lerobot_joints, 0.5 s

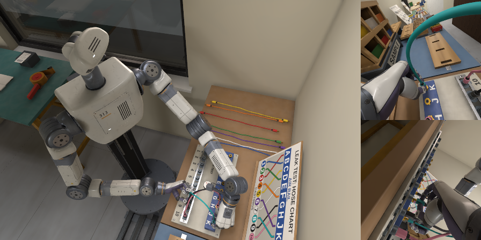R joints 6 17 -50 95 -20 -8 -45, 501 58 52, 97 12 -23, -12 99 1, 1, tips 18 36 106, 19 57 108, 6 45 63, -10 43 55, -22 42 51. L joints 48 11 -33 53 65 -69 -30, 648 54 84, -24 -22 -95, -66 75 0, 2, tips 15 -35 124, 16 -58 125, 7 -45 63, -11 -42 56, -22 -42 51. Torso joints 848. Base. Camera 795 -152 1203, -48 34 -81, 66 74 -8
{"right_j1.pos": 6.4, "right_j2.pos": 16.7, "right_j3.pos": -50.4, "right_j4.pos": 95.2, "right_j5.pos": -20.1, "right_j6.pos": -8.2, "right_j7.pos": -45.5, "right_grip.pos": 1, "right_thumb_x.pos": 18.1, "right_thumb_y.pos": 35.6, "right_thumb_z.pos": 106.0, "right_index_x.pos": 18.6, "right_index_y.pos": 57.4, "right_index_z.pos": 108.1, "right_middle_x.pos": 6.4, "right_middle_y.pos": 45.0, "right_middle_z.pos": 63.1, "right_ring_x.pos": -9.8, "right_ring_y.pos": 43.1, "right_ring_z.pos": 55.5, "right_little_x.pos": -21.8, "right_little_y.pos": 42.1, "right_little_z.pos": 50.9, "left_j1.pos": 47.9, "left_j2.pos": 10.7, "left_j3.pos": -33.1, "left_j4.pos": 53.4, "left_j5.pos": 65.1, "left_j6.pos": -69.3, "left_j7.pos": -29.5, "left_grip.pos": 2, "left_thumb_x.pos": 15.1, "left_thumb_y.pos": -34.7, "left_thumb_z.pos": 124.1, "left_index_x.pos": 15.7, "left_index_y.pos": -58.2, "left_index_z.pos": 125.5, "left_middle_x.pos": 6.6, "left_middle_y.pos": -45.1, "left_middle_z.pos": 63.0, "left_ring_x.pos": -10.5, "left_ring_y.pos": -42.3, "left_ring_z.pos": 56.1, "left_little_x.pos": -22.1, "left_little_y.pos": -41.9, "left_little_z.pos": 51.1, "t1.pos": 848.0, "forward.pos": 0.0, "left.pos": 0.0, "turn_left.pos": 0.0}

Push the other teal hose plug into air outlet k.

{"right_j1.pos": 5.0, "right_j2.pos": 15.6, "right_j3.pos": -48.9, "right_j4.pos": 93.6, "right_j5.pos": -21.7, "right_j6.pos": -5.8, "right_j7.pos": -46.1, "right_grip.pos": 0, "right_thumb_x.pos": 20.8, "right_thumb_y.pos": 60.5, "right_thumb_z.pos": 88.0, "right_index_x.pos": 24.4, "right_index_y.pos": 31.4, "right_index_z.pos": 87.1, "right_middle_x.pos": 6.4, "right_middle_y.pos": 44.3, "right_middle_z.pos": 62.7, "right_ring_x.pos": -9.9, "right_ring_y.pos": 43.3, "right_ring_z.pos": 55.2, "right_little_x.pos": -21.2, "right_little_y.pos": 41.7, "right_little_z.pos": 51.3, "left_j1.pos": 47.4, "left_j2.pos": 10.7, "left_j3.pos": -33.4, "left_j4.pos": 53.9, "left_j5.pos": 64.6, "left_j6.pos": -68.5, "left_j7.pos": -29.6, "left_grip.pos": 0, "left_thumb_x.pos": 16.9, "left_thumb_y.pos": -49.4, "left_thumb_z.pos": 119.1, "left_index_x.pos": 17.9, "left_index_y.pos": -43.7, "left_index_z.pos": 120.3, "left_middle_x.pos": 6.6, "left_middle_y.pos": -44.6, "left_middle_z.pos": 63.1, "left_ring_x.pos": -10.7, "left_ring_y.pos": -42.5, "left_ring_z.pos": 55.7, "left_little_x.pos": -21.7, "left_little_y.pos": -41.9, "left_little_z.pos": 51.3, "t1.pos": 847.9, "forward.pos": 0.0, "left.pos": 0.0, "turn_left.pos": 0.0}
